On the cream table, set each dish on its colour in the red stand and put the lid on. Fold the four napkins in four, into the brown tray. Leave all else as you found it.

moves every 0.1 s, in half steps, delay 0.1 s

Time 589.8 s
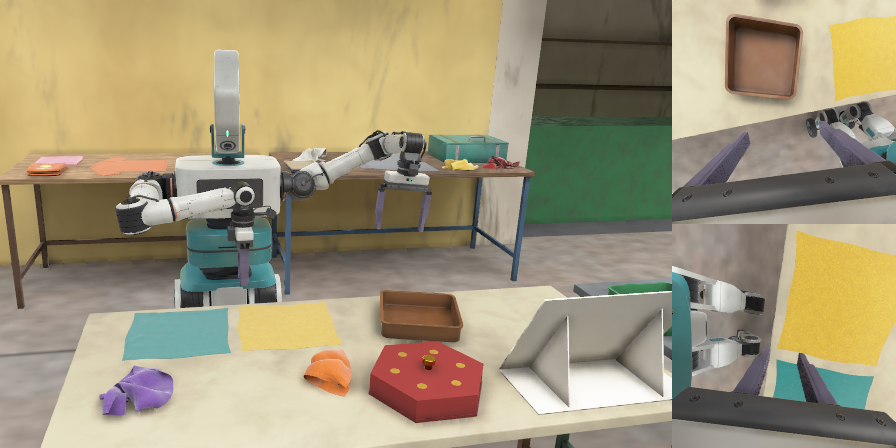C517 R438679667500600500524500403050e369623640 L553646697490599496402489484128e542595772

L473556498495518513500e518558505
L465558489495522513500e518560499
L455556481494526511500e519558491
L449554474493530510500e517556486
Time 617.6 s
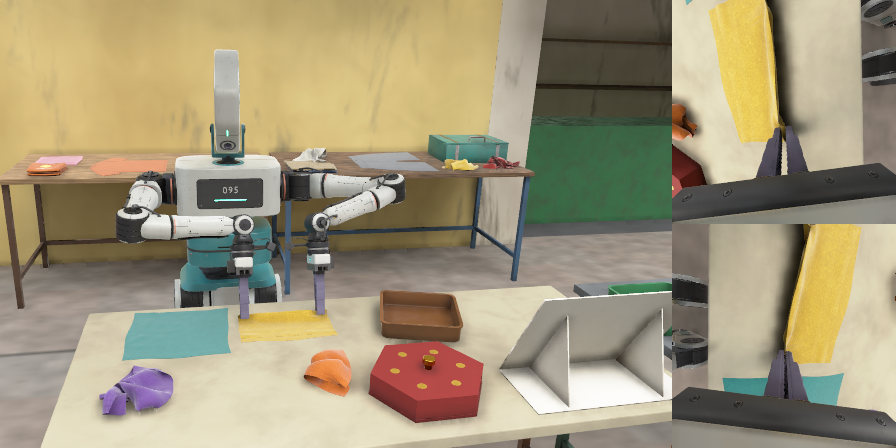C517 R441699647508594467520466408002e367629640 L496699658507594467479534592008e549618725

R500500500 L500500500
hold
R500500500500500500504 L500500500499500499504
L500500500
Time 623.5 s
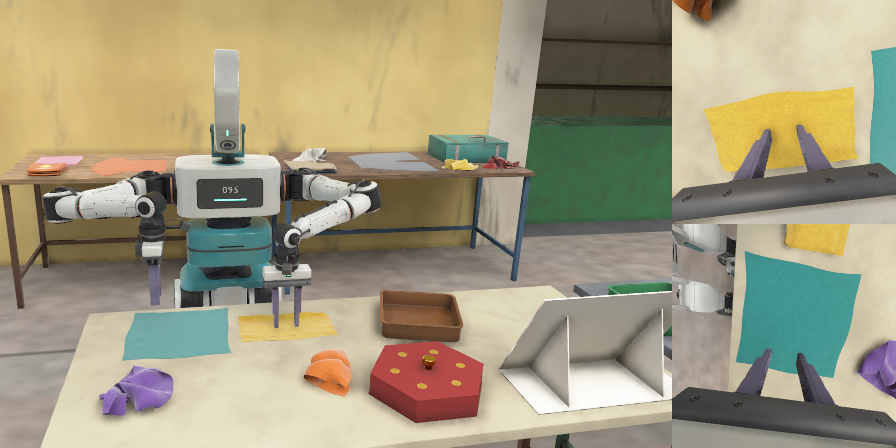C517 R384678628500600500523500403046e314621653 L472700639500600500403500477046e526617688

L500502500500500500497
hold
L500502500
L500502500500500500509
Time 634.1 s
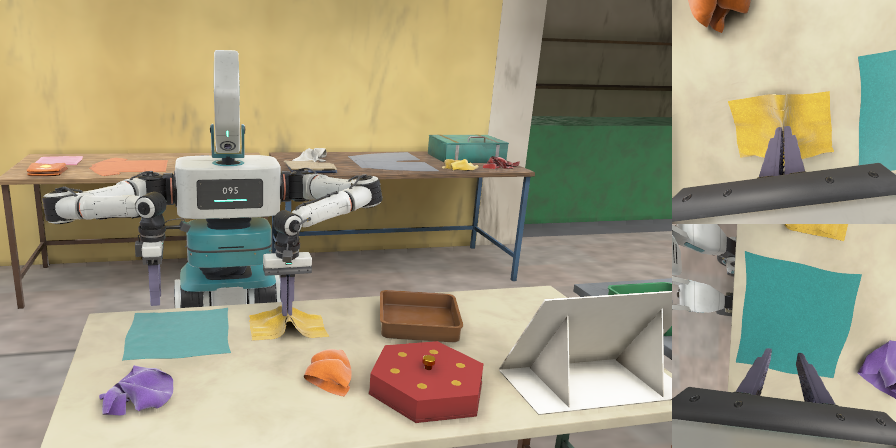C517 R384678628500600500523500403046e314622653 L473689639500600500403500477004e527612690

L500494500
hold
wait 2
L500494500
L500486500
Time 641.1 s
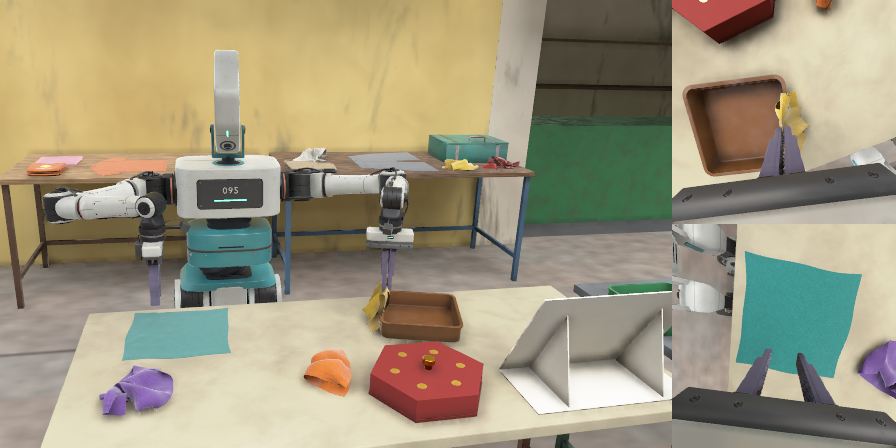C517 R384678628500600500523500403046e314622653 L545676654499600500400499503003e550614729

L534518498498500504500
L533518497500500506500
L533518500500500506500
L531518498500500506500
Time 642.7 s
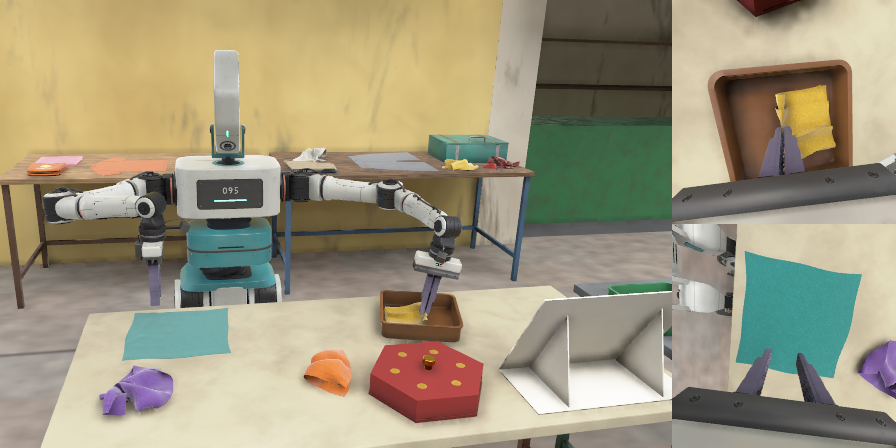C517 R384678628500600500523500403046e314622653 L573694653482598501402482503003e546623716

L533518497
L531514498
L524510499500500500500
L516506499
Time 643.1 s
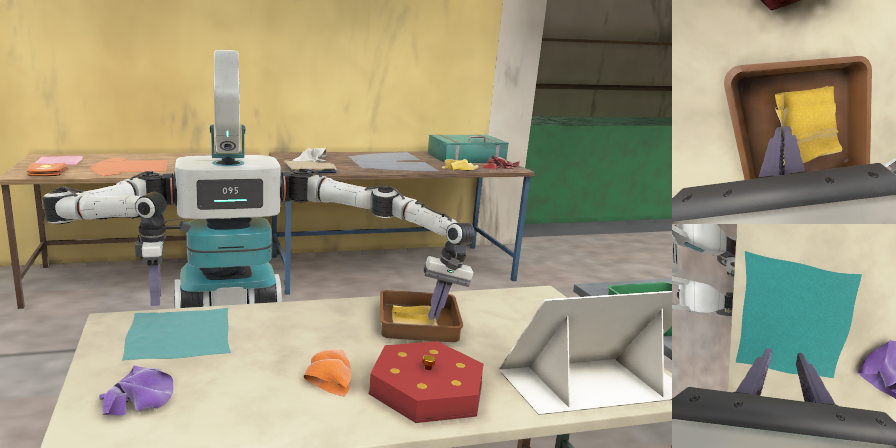C517 R384678628500600500523500403046e314622653 L580697653479598500402479503004e541626706

L507504499
hold
hold
hold
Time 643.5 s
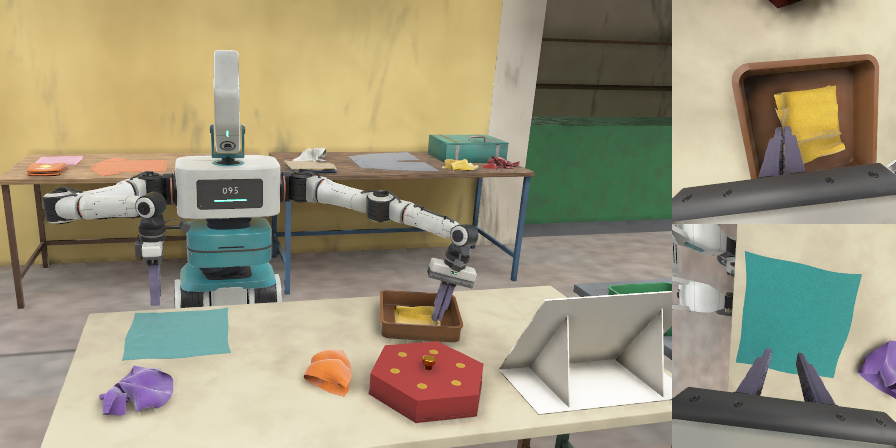C517 R384678628500600500523500403046e314622653 L581698653479598500402479503004e539627703

hold
L503502500
hold
hold
hold
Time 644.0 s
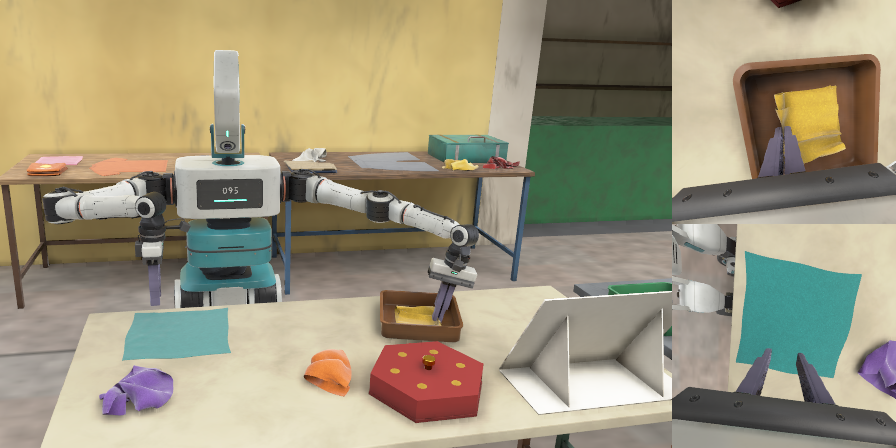C517 R384678628500600500523500403046e314622653 L581698653479598500402479503004e539627702

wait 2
L500500500500500500507
L500498500
L500498500500500500516
L501498499
L501496499500500500516
L500492500
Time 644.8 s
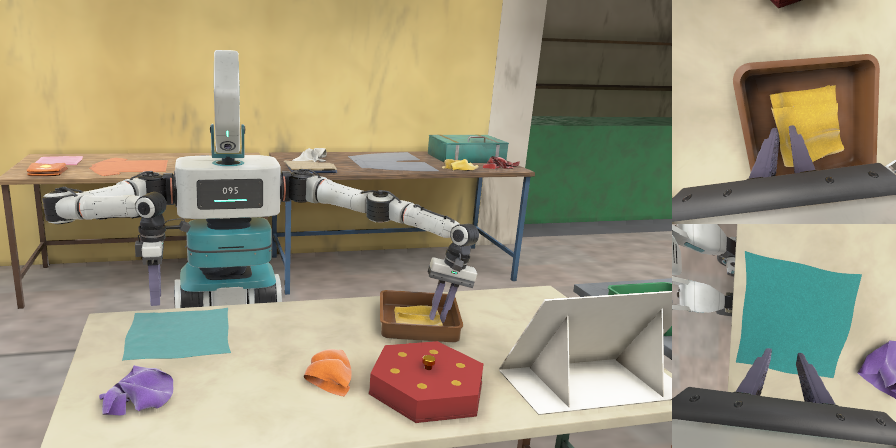C517 R384678628500600500523500403046e314622653 L581697653479598500402479503027e538627701

L503484500
L503474500e489490485
L504464499e489484485
L506458500500500497500e501478501
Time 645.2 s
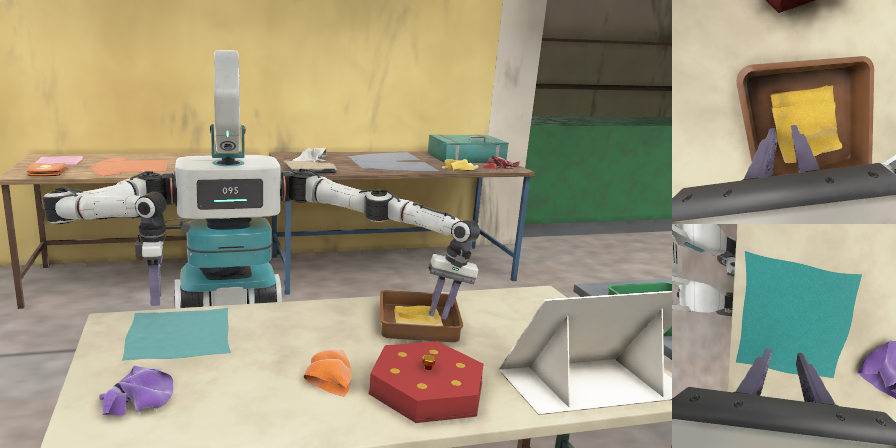C517 R384678628500600500523500403046e314622653 L582693653479598500402479503027e537625699

L501460499502500496503e523472536
L492472500502500493500e541470571
L484480501499500490500e544476577
L480484502499500490500
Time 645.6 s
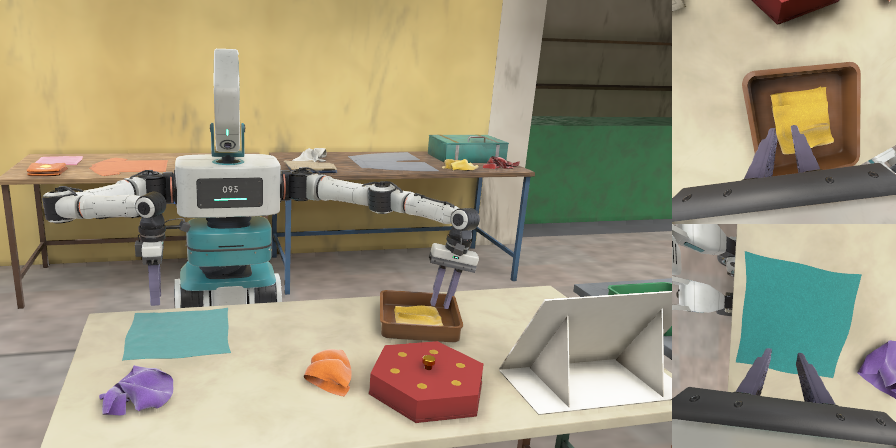C517 R384678628500600500523500403046e314621653 L581685653484599501401484503030e544619711

L473480500499500484500
L465478500501500480500
L467484503499500484500
L476490501499500490500
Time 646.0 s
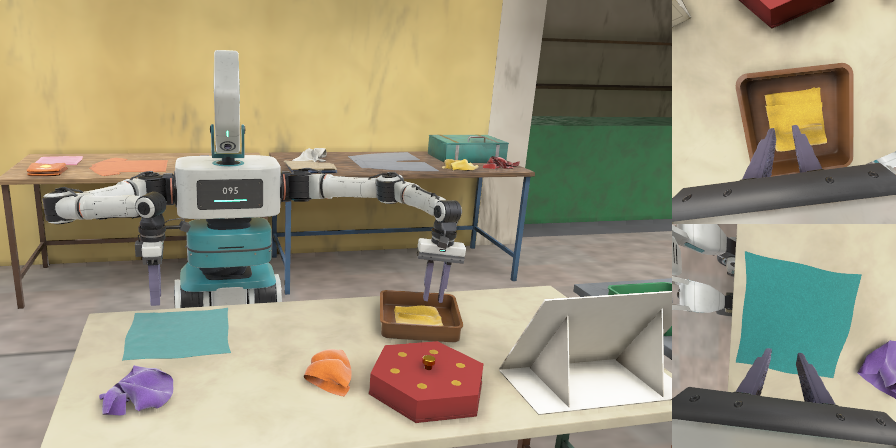C517 R384678628500600500523500403046e314622653 L575681653497600501400497503030e548616723

L489496500
hold
L500500500500500500500
hold
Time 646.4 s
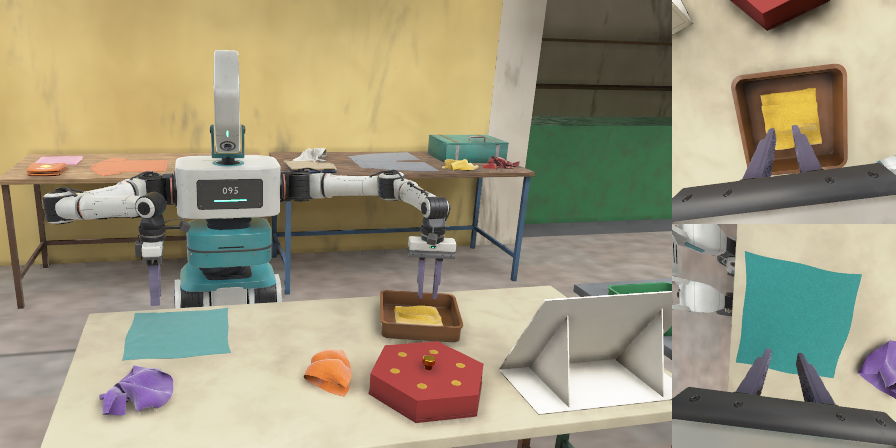C517 R384678628500600500523500403046e314622653 L573680653500600500400500503030e549615724

hold
L487498498500502500500
L472498496500504500503
L454500494500508500500
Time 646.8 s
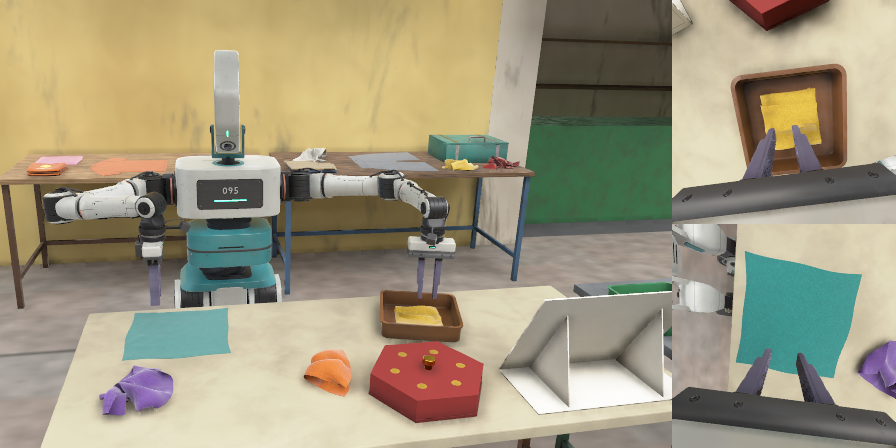C517 R384678628500600500523500403046e314622653 L571680653500600500400500504030e549615725

L435500492500508500505
L423500490500510500500
L417500490501510501500e499494499
L417500490500510503500e497490494
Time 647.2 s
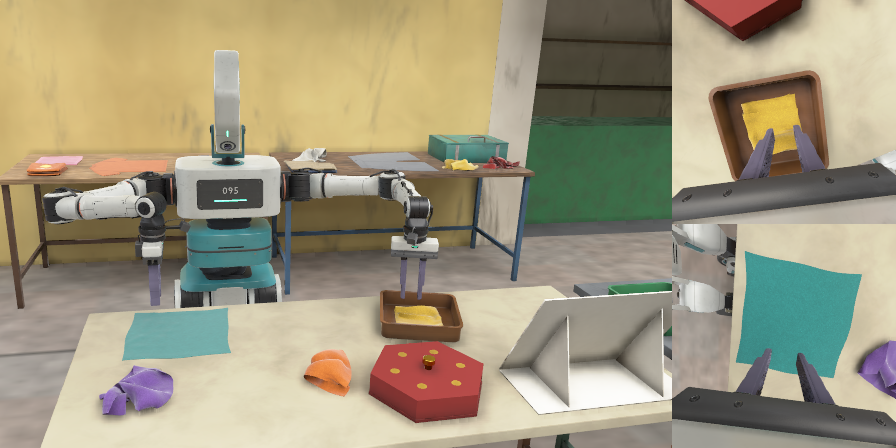C517 R384678628500600500523500403046e314622653 L556680651501600500401501511035e549615726

L417500490500512503504
L417500490501512501500
L416498488500512500503
L414500490500510500500
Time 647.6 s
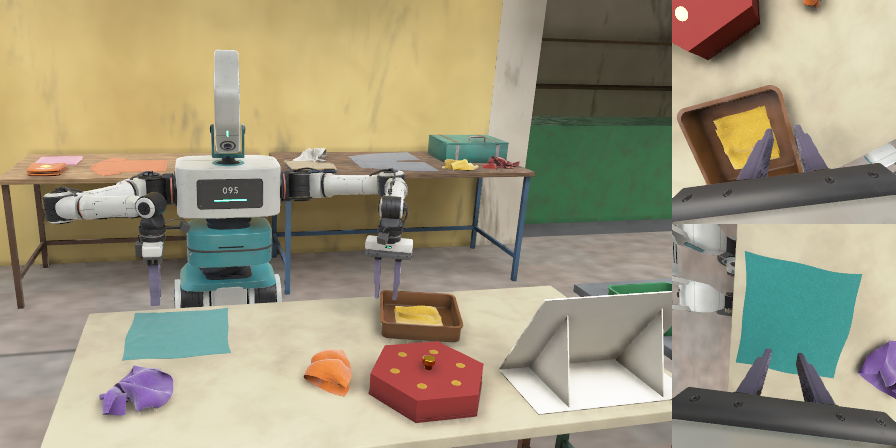C517 R384678628500600500523500403046e314622653 L538680649500600500402500519043e548614722

L417500490500510503500e490490474
L423500490500510503500
L428500490500510500503
L445500494500508500500
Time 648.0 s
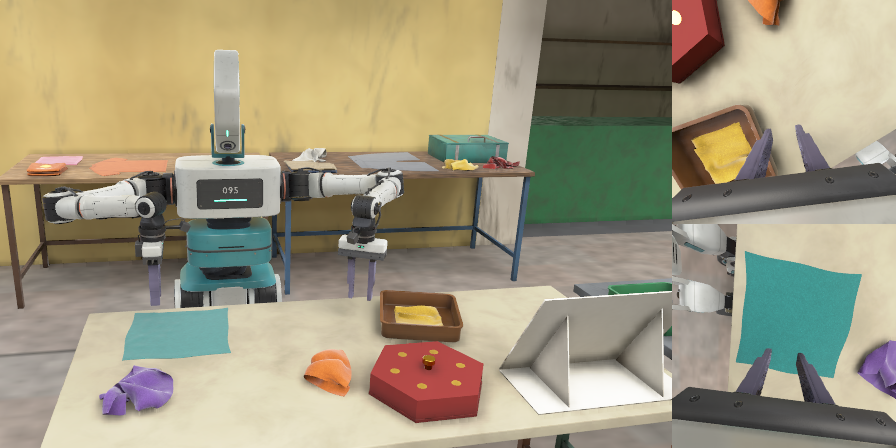C517 R384678628500600500523500403046e314621653 L520680646500600500404500527046e545612716

L466500496
L485500498500502503500
hold
hold
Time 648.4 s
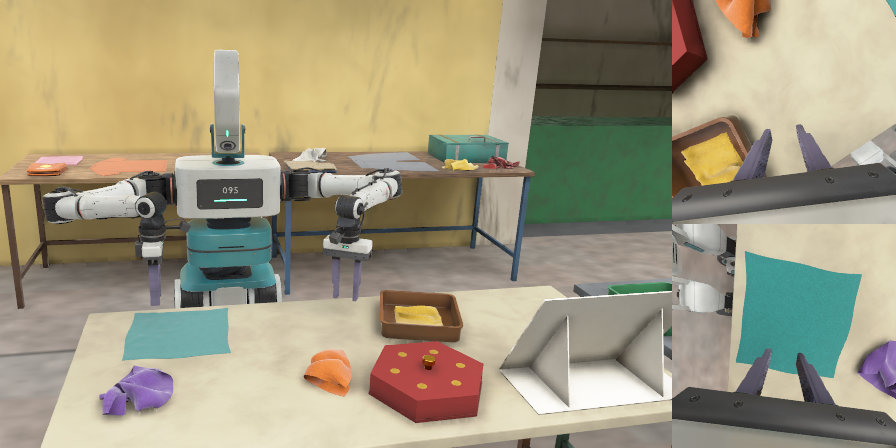C517 R384678628500600500523500403046e314622653 L513680646500600500405500530045e545612714

R499502499 L487502498500504500500
R496506498 L470504495500510500500
R490510495 L447508492500520500500
R489512494 L425510490500526500500e477492461
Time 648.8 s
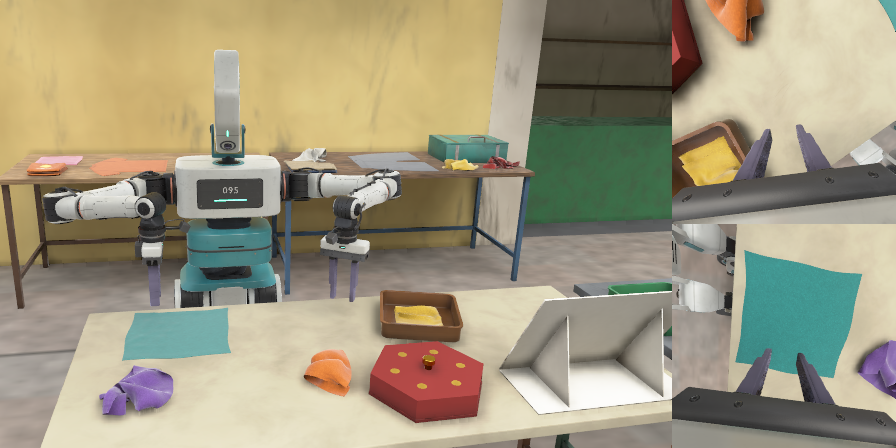C517 R384679628500600500523500403046e313622653 L509680645500600500406500535045e543612711

R488514492 L414512487500530500500
R485514492 L407512485500534500500
R485514492 L406514487500534500500
R485516492 L406514487500534500500
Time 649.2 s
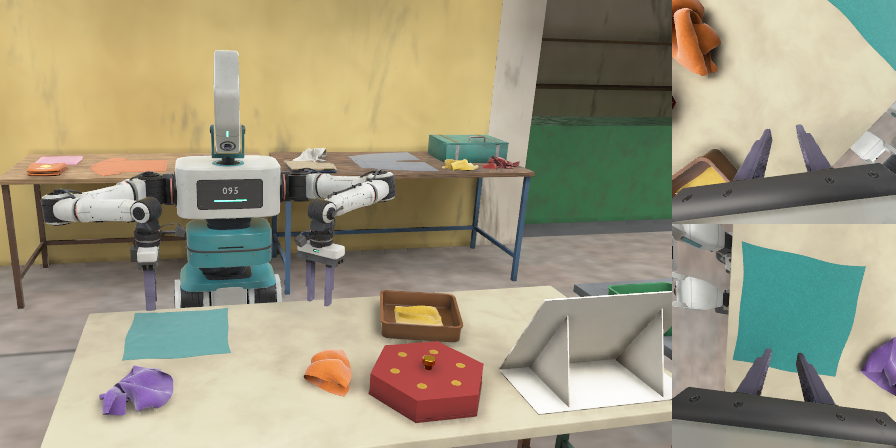C517 R381682626500600500523500403046e311624655 L490683642500600500417500556045e535612699

R485516492 L406514487499534501500e451498444
R485516492 L404514485499534501500e448496447
R485514492 L406514487500534500500
R485516492 L406514487500534500500
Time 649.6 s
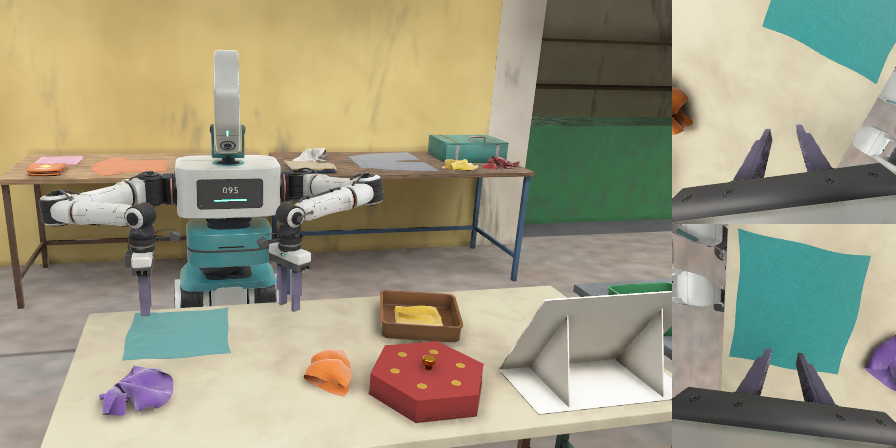C517 R377686624500600500523500403046e309625656 L469686639500600500435500576045e523612686

R485516492 L407512485499532501500
R485514492 L407512485499532501500
R485514492501500499500 L409514487500532500500e428506461
R485516492 L411516487500532500500e426506465
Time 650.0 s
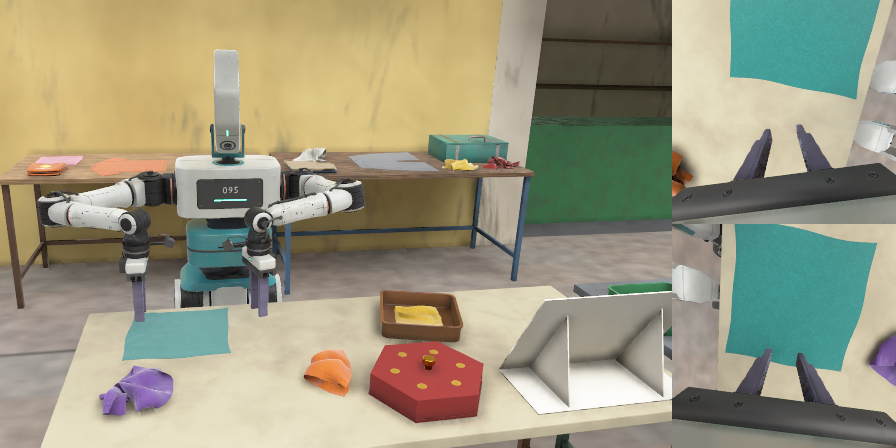C517 R374689623500600500523500403046e307626658 L448689636501600500456500590045e508614676

R488520492 L421518489499528501500e436514472
R490522493 L435522492500520503500e450514481
R493526495 L452526493500514503500
R493528498 L465528494499508501500
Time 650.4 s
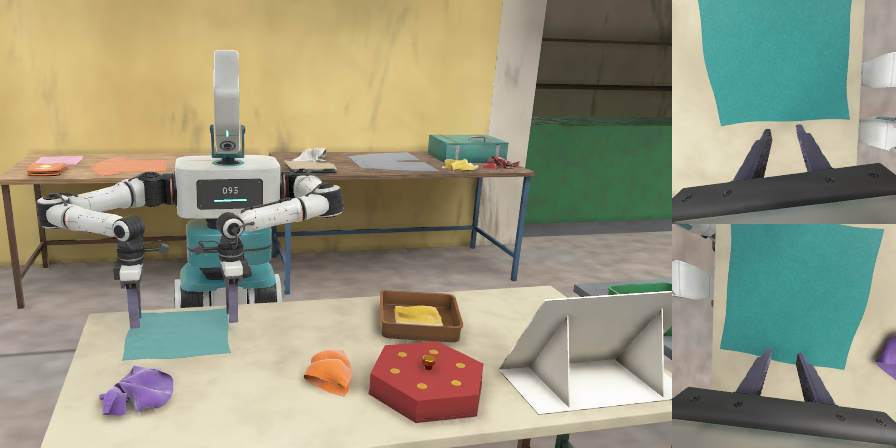C517 R371693621500600500523500403046e306628659 L432694634500600501474499596045e495617671

R496526498 L476526498500504500500
R497522497 L486522497500504500500
R499520499 L493520498
R500518500 L497518500
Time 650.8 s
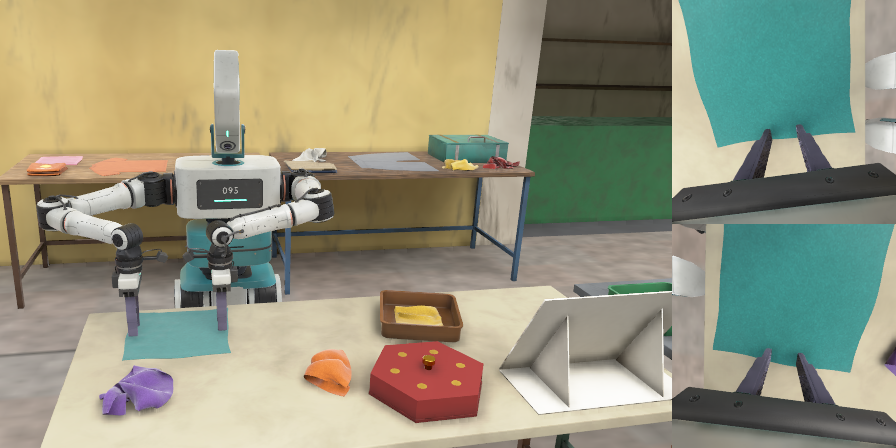C517 R370699621500600501523501403046e306629659 L427699633500600501478499597045e491620670

R500512500 L500512500
R500506500 L500506500
R500506500500500500497
hold
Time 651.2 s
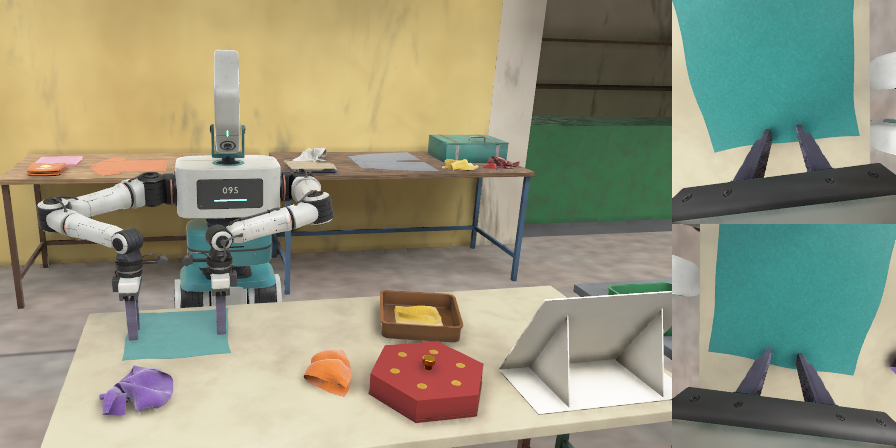C517 R370701621500600500523500403046e306630659 L427701633500600500478500597045e491621670

hold
R500504500500500500509 L503504500500500500500
hold
hold
hold
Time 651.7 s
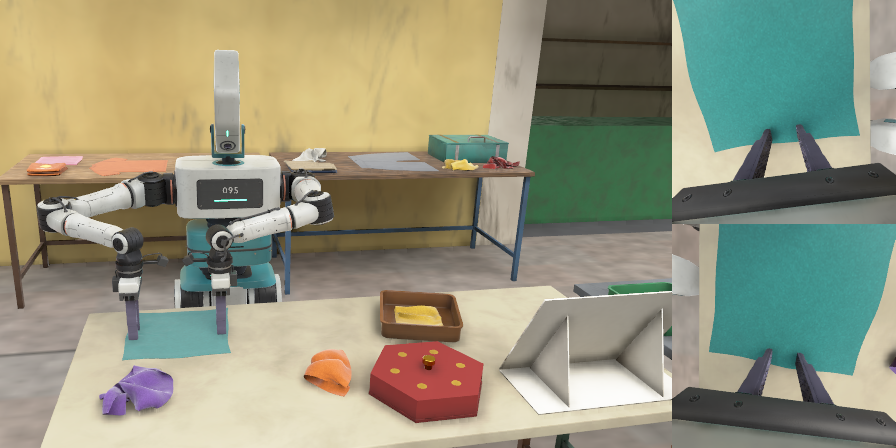C517 R370701621500600500523500403045e306630659 L427701633500600500478500597045e491621670

hold
R499506501500500500494 L501504499500498500494
hold
hold
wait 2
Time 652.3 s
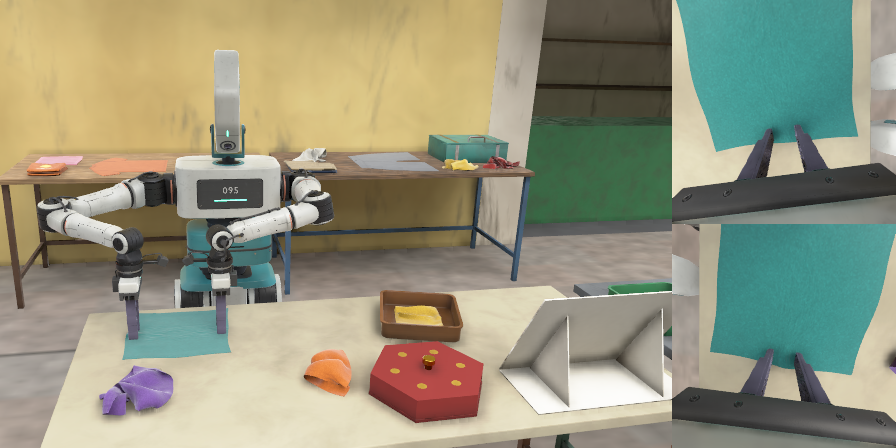C517 R370701621500600500523500403039e306630659 L427701633500600500477500597040e492621670

hold
R500504500500500500495 L501504501500500500495
hold
hold
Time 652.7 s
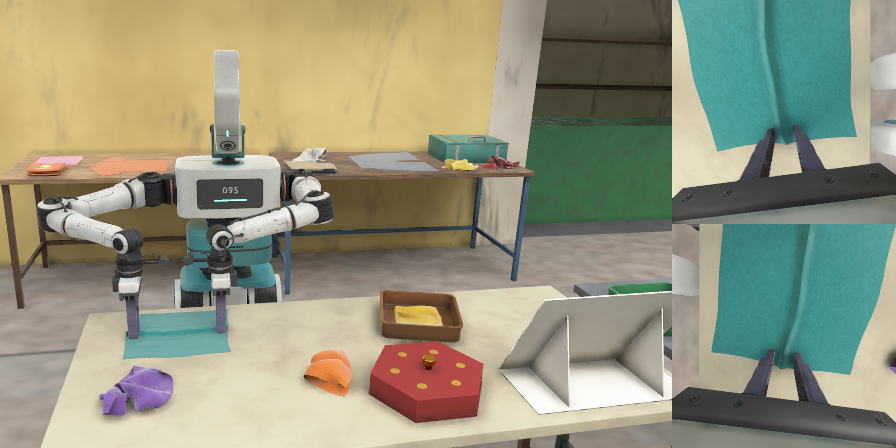C517 R370701621500600500523500403034e306630659 L427701633500600500477500597034e492621670

hold
R500506500500500500495 L501504499501500499495
hold
hold
hold
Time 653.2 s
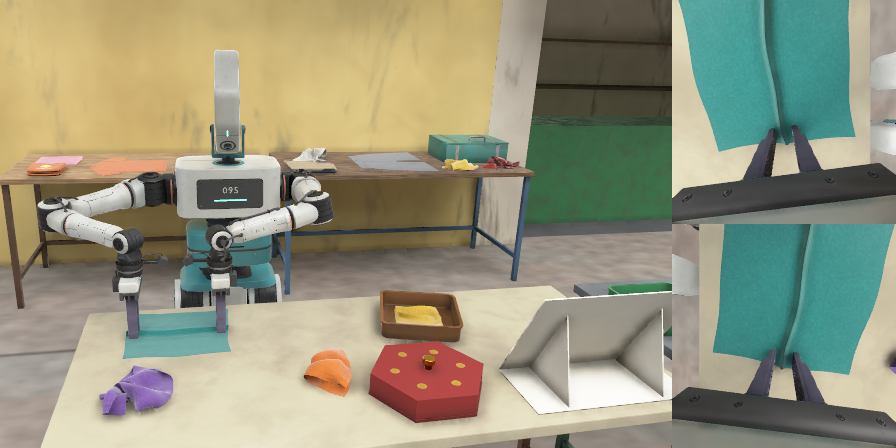C517 R370701621500600500523500403029e306630659 L427701633500600500477500597029e491621670

R500504500501500499494 L500504500500500500494
hold
R500506500500500500500
hold
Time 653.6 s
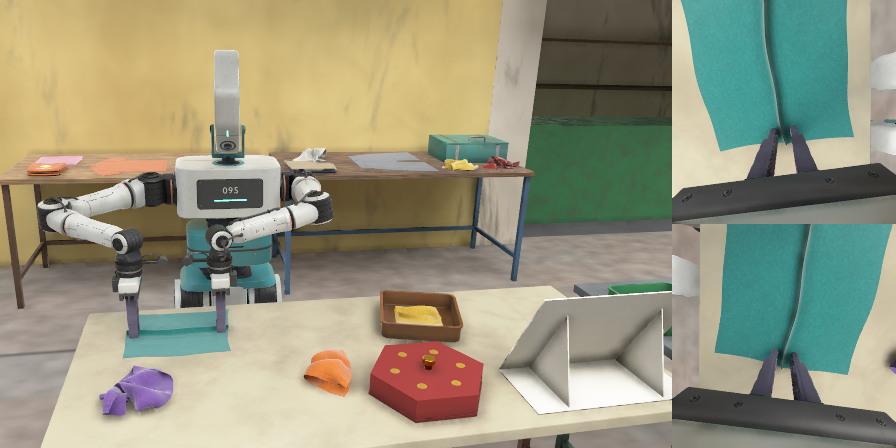C517 R370701621500600500523500403023e306630659 L427701633500600500477500597024e491621670

R499504501500500500495 L501504501500500500495
hold
hold
hold
R500506500501500501495 L501504499500500500495
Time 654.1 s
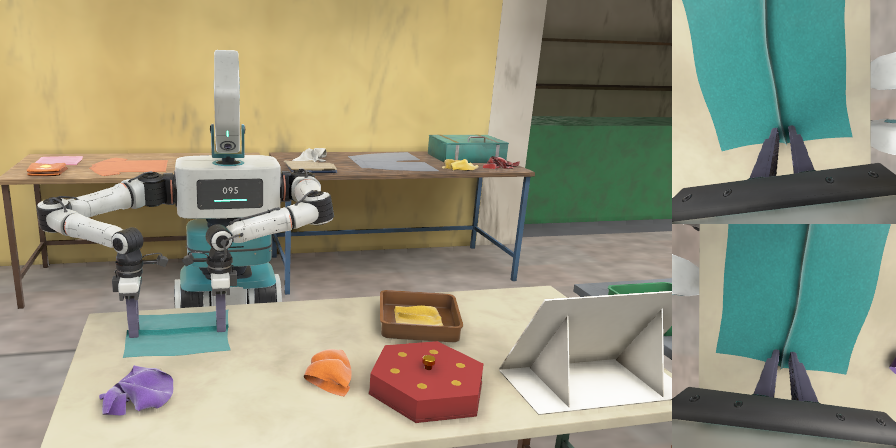C517 R370701621500600500523500403018e306630659 L427701633500600500477500597019e491621670

hold
hold
hold
R499504501500500500493 L503504500500500500493
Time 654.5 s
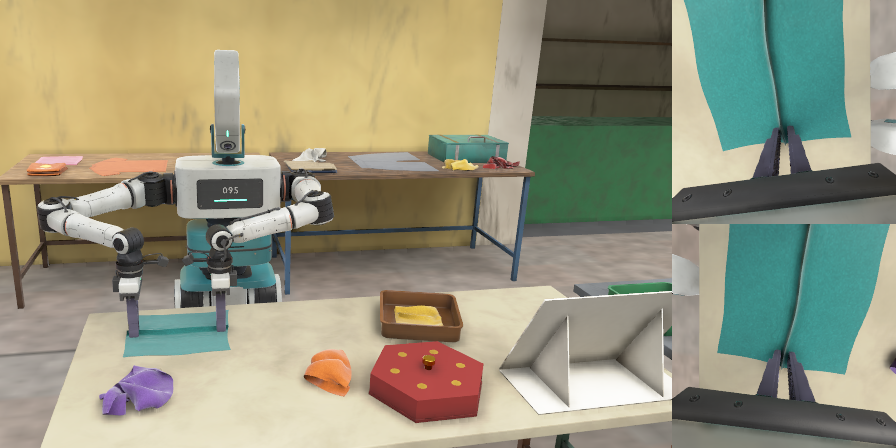C517 R370701621500600500523500403014e306630659 L427701633500600500478500597014e491621670

R499504501500500500493 L503504500500500500493
R500506500501500499495 L500504500501500499495
hold
hold
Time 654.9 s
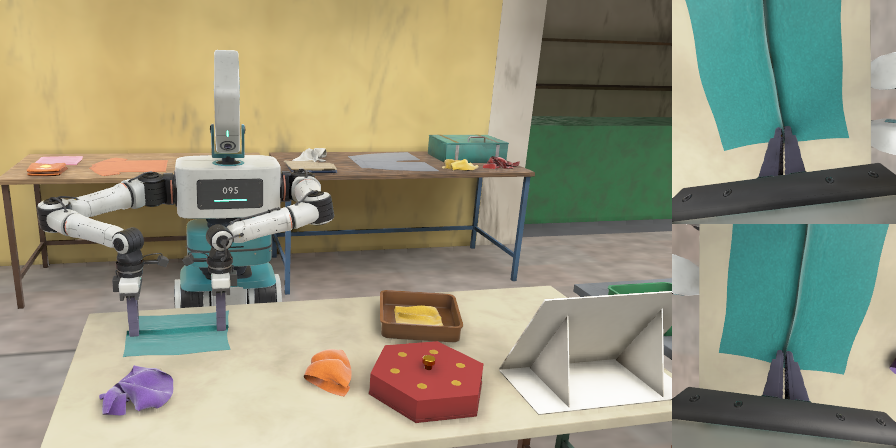C517 R370701621500600500523500403004e306630659 L427701633500600500478500597004e491621670

hold
hold
L501504501
hold
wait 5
